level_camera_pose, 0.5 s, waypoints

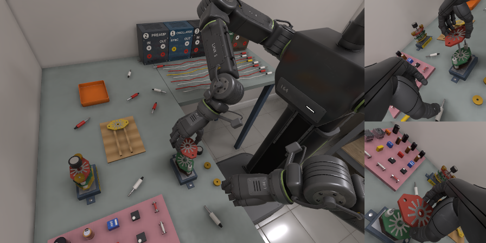R 59 460 331, 0 100 0, -91 0 -42, 47, tips 13 10 104, 18 70 105, 3 70 105, -11 66 102, -23 66 91. L 175 446 195, 0 97 24, 100 0 -1, 24, tips 13 -14 104, 12 -65 106, 5 -36 62, -8 -34 55, -18 -33 50. Base. Camera 619, 7 73 68, 100 -9 0
R515615333500600500409500458047t500500500i500500500m500500500r500500500l500500500 L544612299500597524600500499024t500500500i500500500m500500500r500500500l500500500 B500500500

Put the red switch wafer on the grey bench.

R526614331500600500409500458033t500511499i500494500m500497500r501500500 Lr500499499
